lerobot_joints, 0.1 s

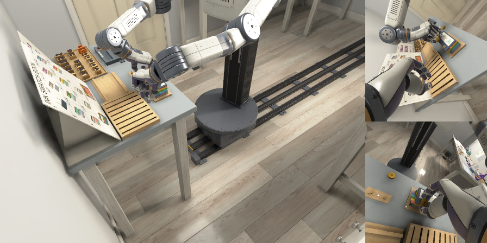R joints 85 -15 -94 1 116 -113 -138, 600 -18 872, 0 0 -100, -93 36 0, 21, tips 15 27 124, 24 63 125, 7 63 125, -10 40 66, -21 39 59. L joints 78 15 -36 28 84 -91 -102, 731 168 938, 27 -17 -95, 23 97 -11, 13, tips 15 -33 125, 24 -60 125, 7 -61 126, -10 -40 66, -21 -39 60. Torso joints 626. Base. Camera 1077 716 1467, -46 -51 -72, -69 72 -6
{"right_j1.pos": 84.7, "right_j2.pos": -15.5, "right_j3.pos": -93.7, "right_j4.pos": 1.1, "right_j5.pos": 116.2, "right_j6.pos": -113.4, "right_j7.pos": -138.1, "right_grip.pos": 22, "right_thumb_x.pos": 15.0, "right_thumb_y.pos": 27.1, "right_thumb_z.pos": 124.1, "right_index_x.pos": 24.1, "right_index_y.pos": 63.3, "right_index_z.pos": 125.3, "right_middle_x.pos": 6.6, "right_middle_y.pos": 63.1, "right_middle_z.pos": 125.4, "right_ring_x.pos": -9.8, "right_ring_y.pos": 40.3, "right_ring_z.pos": 66.2, "right_little_x.pos": -21.5, "right_little_y.pos": 39.4, "right_little_z.pos": 59.3, "left_j1.pos": 78.2, "left_j2.pos": 14.7, "left_j3.pos": -36.0, "left_j4.pos": 27.7, "left_j5.pos": 84.3, "left_j6.pos": -91.0, "left_j7.pos": -101.7, "left_grip.pos": 14, "left_thumb_x.pos": 14.7, "left_thumb_y.pos": -32.7, "left_thumb_z.pos": 124.7, "left_index_x.pos": 24.1, "left_index_y.pos": -60.5, "left_index_z.pos": 125.1, "left_middle_x.pos": 6.5, "left_middle_y.pos": -61.2, "left_middle_z.pos": 125.6, "left_ring_x.pos": -9.7, "left_ring_y.pos": -39.8, "left_ring_z.pos": 66.2, "left_little_x.pos": -21.2, "left_little_y.pos": -38.7, "left_little_z.pos": 59.9, "t1.pos": 626.2, "forward.pos": 0.0, "left.pos": 0.0, "turn_left.pos": 0.0}

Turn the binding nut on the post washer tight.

{"right_j1.pos": 84.7, "right_j2.pos": -15.6, "right_j3.pos": -93.7, "right_j4.pos": 0.9, "right_j5.pos": 116.1, "right_j6.pos": -113.5, "right_j7.pos": -138.2, "right_grip.pos": 19, "right_thumb_x.pos": 15.0, "right_thumb_y.pos": 31.1, "right_thumb_z.pos": 123.1, "right_index_x.pos": 23.1, "right_index_y.pos": 62.3, "right_index_z.pos": 124.3, "right_middle_x.pos": 6.6, "right_middle_y.pos": 62.1, "right_middle_z.pos": 124.4, "right_ring_x.pos": -9.8, "right_ring_y.pos": 40.3, "right_ring_z.pos": 65.2, "right_little_x.pos": -21.6, "right_little_y.pos": 39.6, "right_little_z.pos": 58.8, "left_j1.pos": 78.1, "left_j2.pos": 14.7, "left_j3.pos": -35.9, "left_j4.pos": 27.8, "left_j5.pos": 84.3, "left_j6.pos": -91.0, "left_j7.pos": -101.6, "left_grip.pos": 14, "left_thumb_x.pos": 14.7, "left_thumb_y.pos": -32.5, "left_thumb_z.pos": 124.7, "left_index_x.pos": 24.1, "left_index_y.pos": -60.4, "left_index_z.pos": 125.1, "left_middle_x.pos": 6.6, "left_middle_y.pos": -61.2, "left_middle_z.pos": 125.6, "left_ring_x.pos": -9.7, "left_ring_y.pos": -39.8, "left_ring_z.pos": 66.3, "left_little_x.pos": -21.0, "left_little_y.pos": -38.7, "left_little_z.pos": 59.9, "t1.pos": 626.2, "forward.pos": -0.1, "left.pos": 0.0, "turn_left.pos": 0.0}
